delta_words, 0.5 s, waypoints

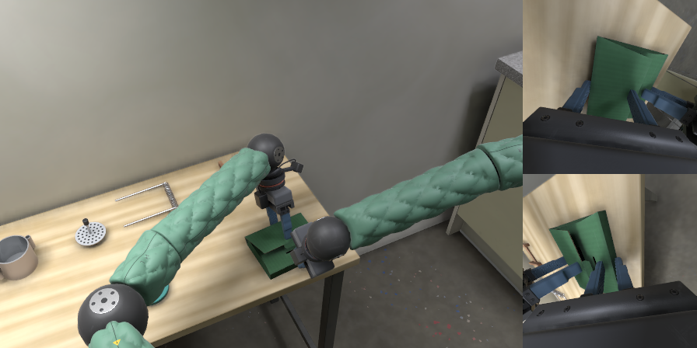R 65 981 729, -23 88 42, 40 48 -78, 20. L 21 974 820, 16 94 -30, 44 -34 -83, 67. Base. Camera 1005, -2 69 72, 100 3 0

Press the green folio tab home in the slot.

R right 1 down 5 away 2 tipaway 0 close 1 L right 2 up 1 near 4 tipaway 1 tipleft 1 close 1
